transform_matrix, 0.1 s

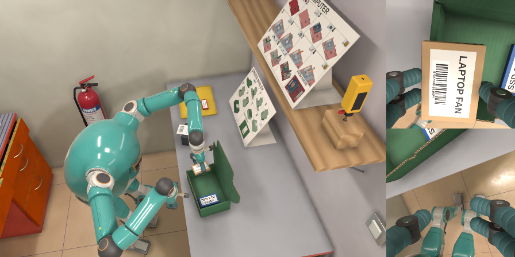R 418 -188 167, 0 35 -94, 0 -94 -35, 39, tips 0 -29 145, 12 28 146, -12 28 147. L 492 30 124, 4 3 -100, 56 -83 -1, 55, tips 0 36 145, 12 -35 147, -12 -36 147. Base. Camera 708 -869 1404, -17 66 -73, 98 20 -5
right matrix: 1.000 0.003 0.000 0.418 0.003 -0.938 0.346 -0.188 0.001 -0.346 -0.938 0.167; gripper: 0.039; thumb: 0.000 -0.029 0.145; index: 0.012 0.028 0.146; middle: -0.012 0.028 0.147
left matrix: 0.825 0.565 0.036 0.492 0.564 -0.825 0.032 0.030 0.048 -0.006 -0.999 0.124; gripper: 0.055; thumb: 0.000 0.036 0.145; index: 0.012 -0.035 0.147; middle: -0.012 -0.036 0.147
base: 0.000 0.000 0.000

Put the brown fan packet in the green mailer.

right matrix: 1.000 0.003 0.000 0.418 0.002 -0.938 0.348 -0.188 0.001 -0.348 -0.938 0.168; gripper: 0.040; thumb: 0.000 -0.029 0.146; index: 0.012 0.028 0.147
left matrix: 0.870 0.490 0.049 0.516 0.490 -0.871 0.021 -0.005 0.053 0.005 -0.999 0.099; gripper: 0.040; thumb: 0.000 0.026 0.144; index: 0.012 -0.027 0.146; middle: -0.012 -0.027 0.145
